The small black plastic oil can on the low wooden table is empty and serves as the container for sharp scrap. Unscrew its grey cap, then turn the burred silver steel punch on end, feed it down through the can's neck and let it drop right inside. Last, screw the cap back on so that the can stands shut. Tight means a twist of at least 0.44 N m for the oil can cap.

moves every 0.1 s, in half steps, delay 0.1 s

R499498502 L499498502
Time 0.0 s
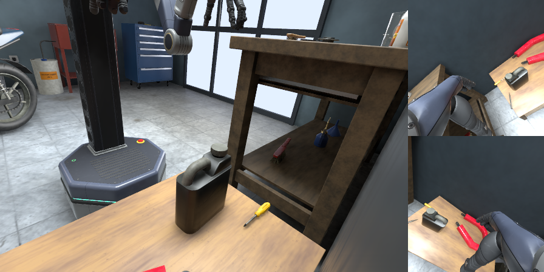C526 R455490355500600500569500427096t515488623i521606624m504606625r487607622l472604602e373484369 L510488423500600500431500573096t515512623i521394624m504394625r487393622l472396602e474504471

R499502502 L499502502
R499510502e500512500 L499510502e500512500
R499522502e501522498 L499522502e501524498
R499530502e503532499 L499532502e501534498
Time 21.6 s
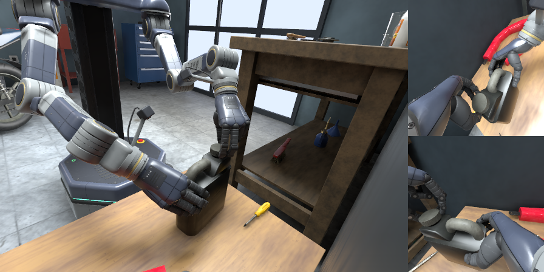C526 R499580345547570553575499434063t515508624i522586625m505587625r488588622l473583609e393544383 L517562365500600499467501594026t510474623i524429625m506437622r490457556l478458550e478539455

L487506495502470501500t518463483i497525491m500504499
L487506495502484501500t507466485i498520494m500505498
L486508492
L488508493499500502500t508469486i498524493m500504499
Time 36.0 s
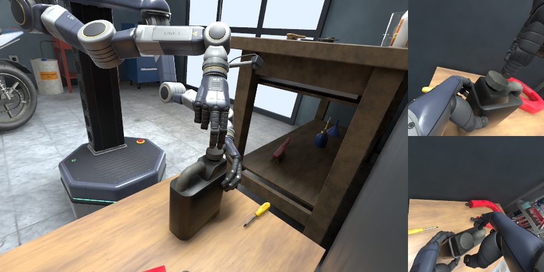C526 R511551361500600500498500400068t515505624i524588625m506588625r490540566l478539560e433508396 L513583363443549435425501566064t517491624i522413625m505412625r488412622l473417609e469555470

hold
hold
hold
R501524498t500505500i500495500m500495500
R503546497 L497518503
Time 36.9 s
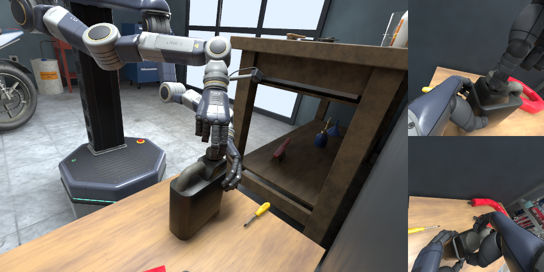C526 R512560361500600500498500400054t515512624i524581625m506581625r490540566l478539560e435510400 L513583363443549434425501566064t517491624i522413625m505413625r488413622l473417609e469555470

R500504500t500504500i500495500m500495500 L497520503
Rt500504500i500495500m500496500
Rt500504500i500495500m500496500
Rt500504500i500495500m500496500
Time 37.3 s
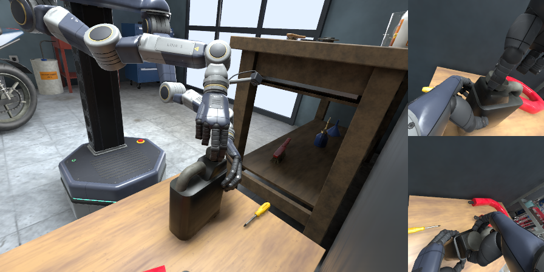C526 R513561360500600500498500400043t515516624i524574625m506575625r490540566l478539560e435510400 L513583363443549434425501566064t517491624i522413625m505413625r488413622l473417609e470555470

Rt500504500i500495500m500496500
Rt499500500i500495500m500501500 Lt496455488m500513499
Rt500507499i500497499m500497499r500500499
Rt502525494i499490497m500489496r500500497l501500498
Rt504538487i498483495m499482494
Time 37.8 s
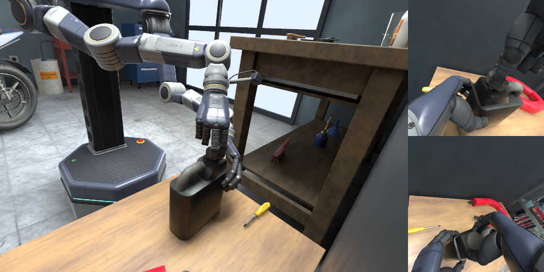C526 R513561360500600500498500400036t515520624i524570625m506573625r490540565l479539559e435510400 L513583363443549434425501566064t517491624i522413625m505413625r488413622l473417609e469555470

Rr500500497l501500497 L495518502
Rt503537487i497481495m499481494r500500497
Rt504540484i497479493m500479492r500500497l501500498
Rt504542483i497478493m500478492r500500497l500500498
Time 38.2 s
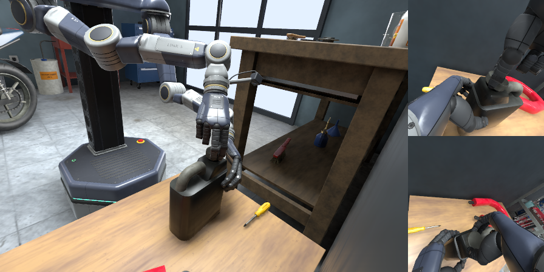C526 R513561361500600500498500400035t515521624i524569625m506572625r490540562l479539556e435510400 L513583363443549434425501566064t516491624i522413625m505413625r488413622l473417609e469555470

Rr500500497l500500498
Rl500500498
Rr500501498l500501498
R498500499500498500500
R498500499500484500500
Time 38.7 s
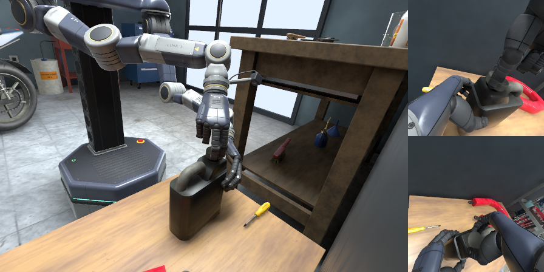C526 R513561361500600500498500400034t515521624i524569625m506572625r490540558l478540553e435510400 L513583363443549434425501566064t516491624i522413625m505413625r488413622l473417609e469555470

R496502500500470500500m499479492r500501498l500501498e466528453 Lt495455488
R496502500500466500500
R496502500502464501500
R496502500502464501500t498542483m500481493r499502499
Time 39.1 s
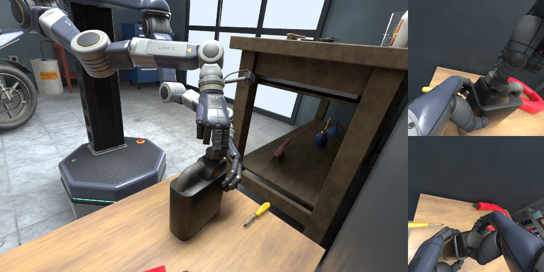C526 R512561360500600499519499402033t521521624i523570625m505570625r490541556l478541551e427516390 L513583363443549434425501566064t516491624i522413625m505413625r488413622l473417609e469555470

R498502499501466498500
R498502499501470498500t492542483i498477492m500483493
R497502501502474501500
R499502502502476501500t487541482
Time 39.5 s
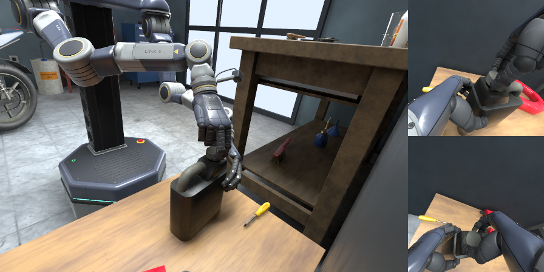C526 R512561360501600500541499409032t527523624i523571625m504568624r490543556l478541551e421520385 L513583363443549434424501566064t516491624i522413625m505413625r488413622l473417609e469555470

R498502499500476500500
R496502498500474500500t485539483m502483493
R497500497500474500500
R499500497499470502500t482538483i498476492m503482492
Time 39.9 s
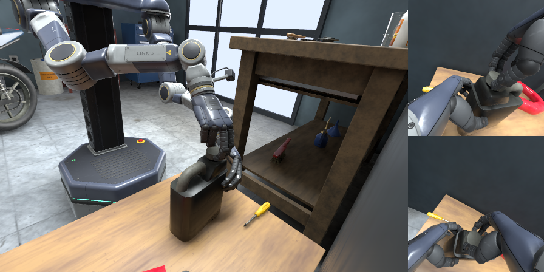C526 R512561360501600500556499417030t528525623i523570625m503569625r490543556l478541551e418522383 L513583363443549434424501565064t516491625i522413625m505413625r488413622l473417609e469555470

R498500499502466501500
R496500498502464501500
R492500492499466502500t486534485i498485495m500478492 L501518507t502455488i498525497m499513498
R491498485499480502500t489531486i499494498m499477491
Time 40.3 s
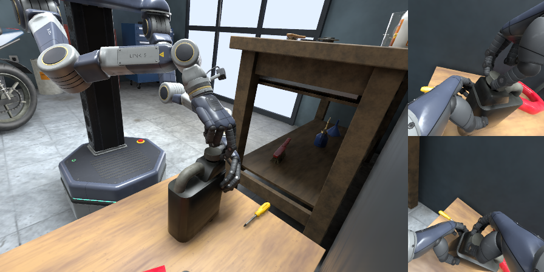C526 R513562362501600500572500431020t519530623i523559623m507572625r490543556l478541551e415523381 L512583362443549434425501566064t517491625i522413625m505412625r488413622l473417609e469555470

Rt491526488i500502501m497476490
Lt499454487
L505518513504500502500
Rt493524489i499495498m499477491
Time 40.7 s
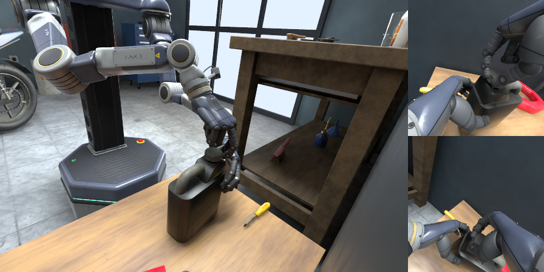C526 R513562363501600500579500439014t515534622i523554621m507572625r490543556l478541551e414524381 L512583361443549434425502566063t521491625i522412625m505413625r488414622l473417609e469555469

hold
R500500500500500500500t493524488m499475489
Ri499499499
R496498494t496527487i499493498m498471488 L503516512
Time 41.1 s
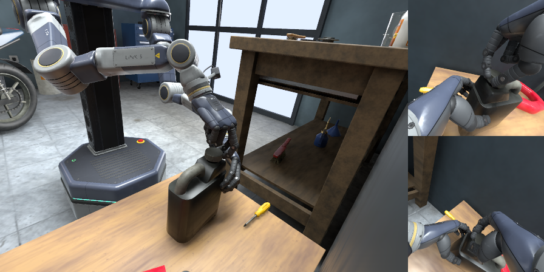C526 R514562364501600501579500439011t513535621i522551620m508572625r490543556l478541551e415524381 L512584361443549434425502566063t522491625i522412625m505413625r488414622l473417609e469555469

Rt500524490m497476491 Lt497456488
Rt509528487i499494499m494480493
Rt509526487i499493498m495483494
Rt508522488i499491497m497483493
